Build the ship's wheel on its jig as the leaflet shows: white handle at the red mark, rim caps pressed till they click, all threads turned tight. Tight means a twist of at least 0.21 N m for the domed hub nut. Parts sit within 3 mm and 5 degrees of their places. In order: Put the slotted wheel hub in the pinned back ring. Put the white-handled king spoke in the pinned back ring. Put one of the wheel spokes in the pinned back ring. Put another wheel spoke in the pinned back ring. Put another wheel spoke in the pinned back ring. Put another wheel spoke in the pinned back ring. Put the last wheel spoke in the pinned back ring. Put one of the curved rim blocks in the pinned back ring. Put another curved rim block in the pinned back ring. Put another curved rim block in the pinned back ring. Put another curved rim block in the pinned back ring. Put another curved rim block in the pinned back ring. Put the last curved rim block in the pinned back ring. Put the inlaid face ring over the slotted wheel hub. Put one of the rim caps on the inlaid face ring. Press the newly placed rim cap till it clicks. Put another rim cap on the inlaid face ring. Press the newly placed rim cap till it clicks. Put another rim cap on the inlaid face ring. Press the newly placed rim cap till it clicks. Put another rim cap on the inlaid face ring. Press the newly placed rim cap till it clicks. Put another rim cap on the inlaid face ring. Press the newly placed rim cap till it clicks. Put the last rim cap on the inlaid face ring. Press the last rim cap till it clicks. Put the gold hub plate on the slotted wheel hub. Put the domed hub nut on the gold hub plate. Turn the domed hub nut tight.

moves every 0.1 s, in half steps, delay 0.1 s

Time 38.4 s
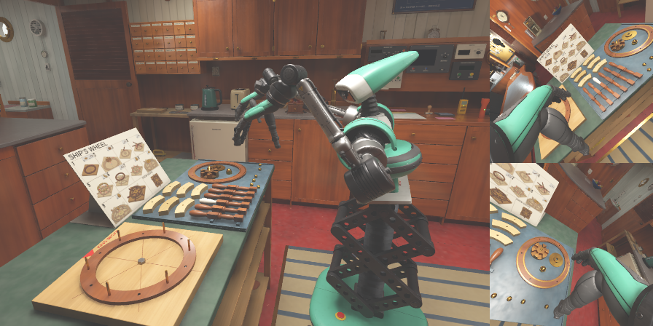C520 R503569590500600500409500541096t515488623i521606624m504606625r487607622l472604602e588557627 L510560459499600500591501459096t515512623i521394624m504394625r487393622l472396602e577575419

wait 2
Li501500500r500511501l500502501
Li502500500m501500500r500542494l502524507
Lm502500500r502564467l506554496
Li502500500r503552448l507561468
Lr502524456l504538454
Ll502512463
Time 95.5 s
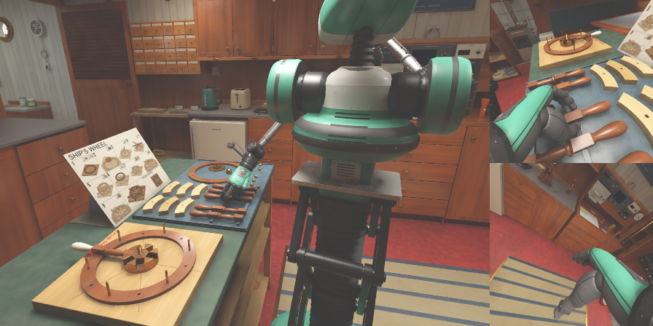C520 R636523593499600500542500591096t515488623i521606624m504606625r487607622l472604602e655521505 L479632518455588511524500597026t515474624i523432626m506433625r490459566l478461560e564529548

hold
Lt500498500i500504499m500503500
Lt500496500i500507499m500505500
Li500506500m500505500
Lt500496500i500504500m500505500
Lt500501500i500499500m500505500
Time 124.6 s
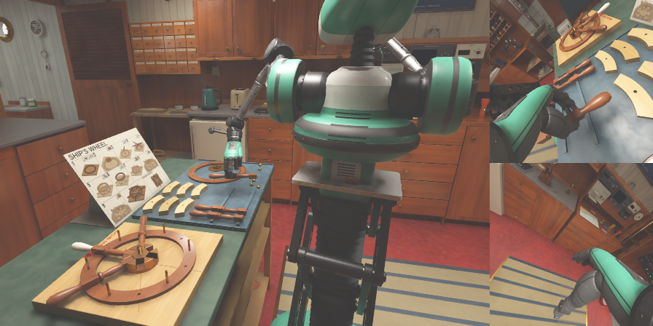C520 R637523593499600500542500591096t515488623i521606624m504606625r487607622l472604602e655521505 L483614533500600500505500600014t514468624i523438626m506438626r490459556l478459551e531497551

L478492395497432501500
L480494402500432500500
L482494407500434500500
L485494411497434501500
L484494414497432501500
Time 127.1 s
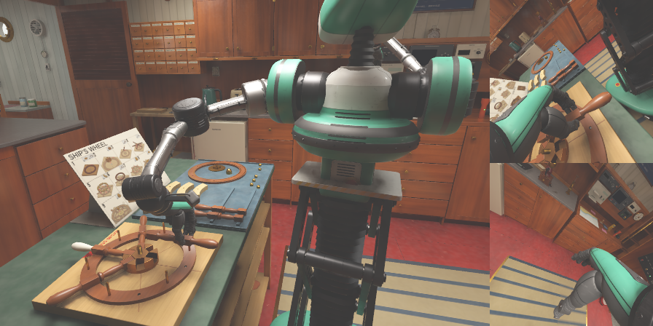C520 R636523593499600500542500591096t515488623i521606624m504606625r487607622l472604602e655521505 L459611412503600504472505404014t514468624i523439625m506438626r490457556l478459551e460541464

L496530499e504500489
hold
L499500502499500502500
hold
L500500500
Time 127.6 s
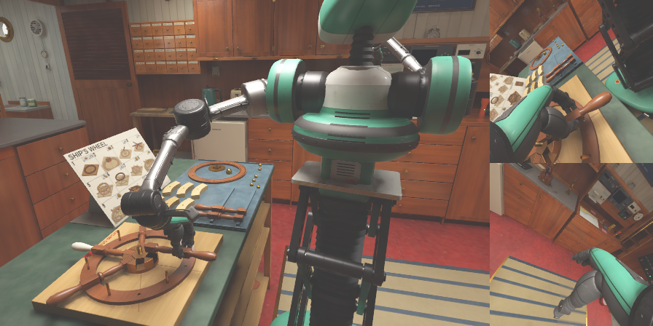C520 R636523593499600500542500591096t515488623i521606624m504606625r487607622l472604602e655521505 L458618411503600504473504404014t514468624i524439625m506438626r490457556l478459551e461542460

L500500500
hold
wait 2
L504504500499494502500
L506508500500490504500
L504512500
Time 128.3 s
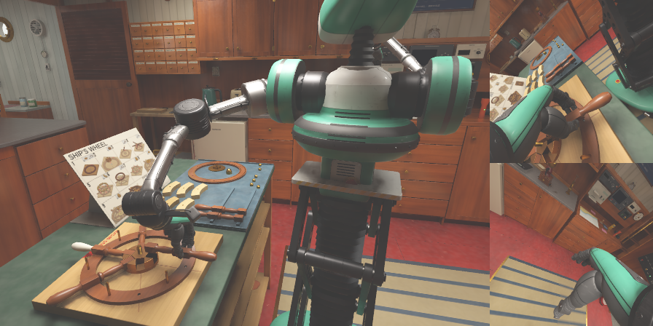C520 R636523593499600500542500591096t515488623i521606624m504606625r487607622l472604602e655521505 L458618411502600503474504403014t514468624i524439625m506438626r490457556l478459551e461542460

L502512501
L500512500
L500512500
L500514500
L500516500
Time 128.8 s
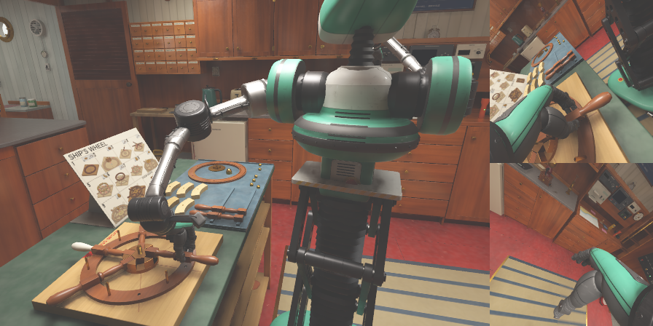C520 R636523593499600500542500591096t515488623i521606624m504606625r487607622l472604602e655521505 L459621411500600504477504403014t514468624i524439625m506438626r490457556l478459551e462543459

L500516500
L500516500
L500512500
L500508500
hold
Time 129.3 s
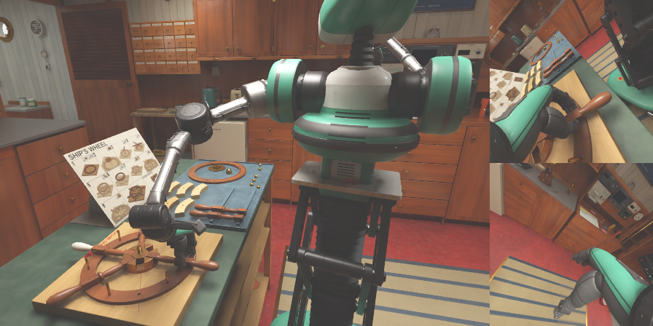C520 R636523593499600500542500591096t515488623i521606624m504606625r487607622l472604602e655521505 L458626411500600504477504403014t514468624i524439625m506438626r490457556l478459551e463545457

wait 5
Lt501491498i499505499m500505498
Lt501500500i500501500m500501500
Lt500501500i500499500m500499500
Lt500501500i500498500m500498500
Lt500501500i500498500m500497500
Lt500502500i500497500m500497500
Lt500504500i500496500m500496500r500501504l500500502
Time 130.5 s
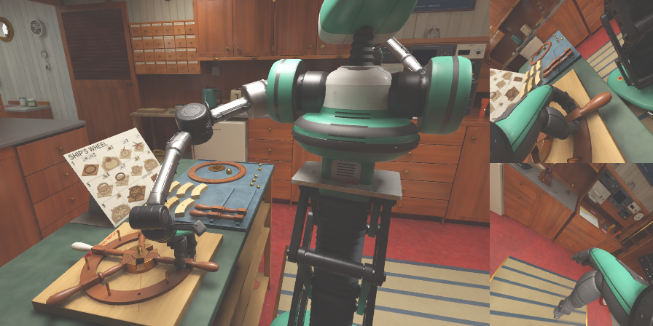C520 R636523593499600500542500591096t515488623i521606624m504606625r487607622l472604602e655521505 L458626411500600504477504403020t514470625i524436626m506436626r490457556l478459551e463545457

Li500497500l500501503
Lt501502500m500499499r500502507l501502506
Ll500501504
Lr500500504
Lr500500502l500500502
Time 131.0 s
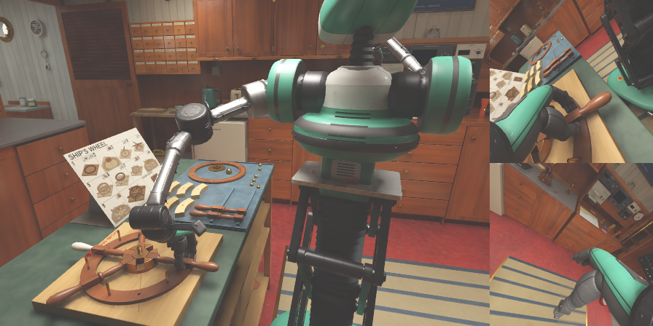C520 R636523593499600500542500591096t515488623i521606624m504606625r487607622l472604602e655521505 L458626411500600504477504403026t515474625i524433626m506433625r490459563l478460556e463545457

Lr500500502
hold
Lr500500502l501500502
Lr500501501
L500494500
L500470500
L500444506
L504428529
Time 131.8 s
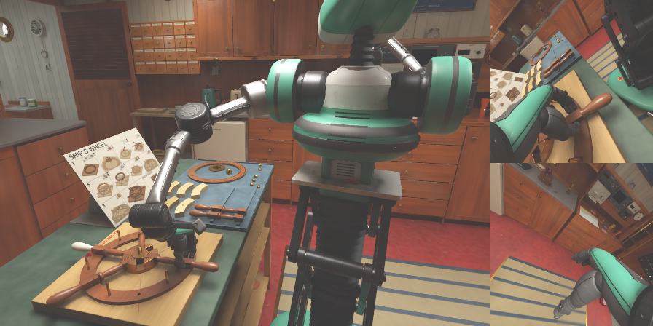C520 R636523593499600500542500591096t515488623i521606624m504606625r487607622l472604602e655521505 L458624411500600504477504403026t515474625i524433626m506433625r490460566l479460559e463544458

L508428557
L515456589500500500500
L518486614
L519506628
L520512630499500497500
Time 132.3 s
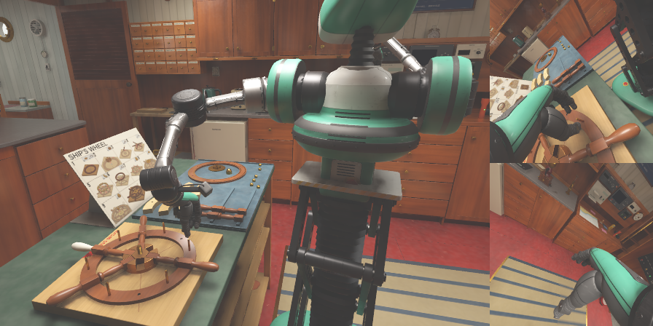C520 R636523593499600500542500591096t515488623i521606624m504606625r487607622l472604602e655521505 L461610428499600503477503403026t515474625i524433626m506433625r490460566l479460559e456536479

L521512628
L521512628500502500500
L521510628500502500500
L522510626
L521510622
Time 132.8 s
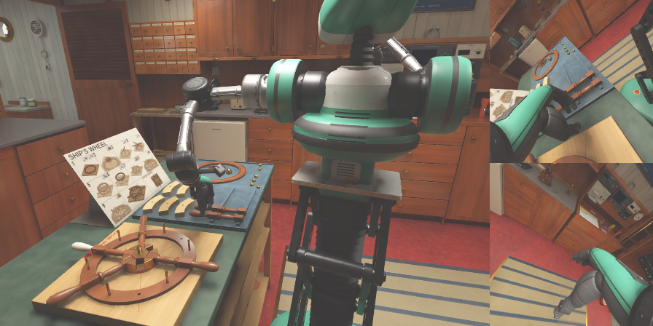C520 R636523593500600500542500591096t515488623i521606624m504606625r487607622l472604602e655521505 L467613462500600501476501403026t515474625i524433626m506433625r490460566l479460559e461528510

L519512617
L518516603501500498500
L515524583
L509534553500500500500
L504540527
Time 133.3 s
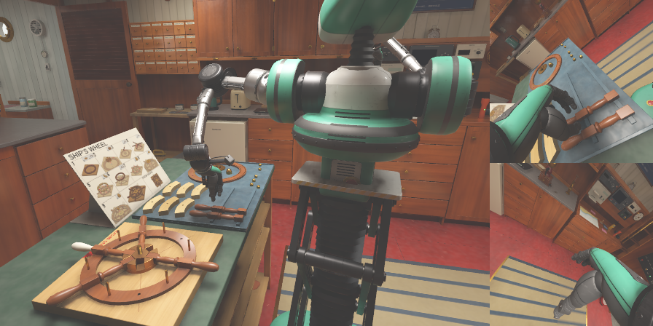C520 R636523593499600500542500591096t515488623i521606624m504606625r487607622l472604602e655521505 L472617491501600501476501403026t515474625i524433626m506433625r490460566l479460559e472519530

L501528509
L499510502
hold
hold
hold
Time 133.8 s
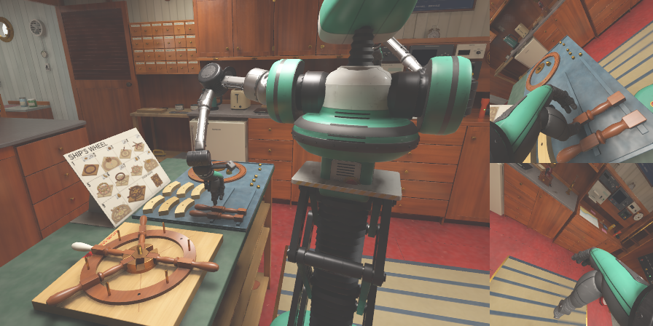C520 R636523593499600500542500591096t515488623i521606624m504606625r487607622l472604602e655521505 L473623495500600501476501403026t515474625i524433626m506433625r490460566l479460559e472519529

hold
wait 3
L501502498
hold
hold
hold
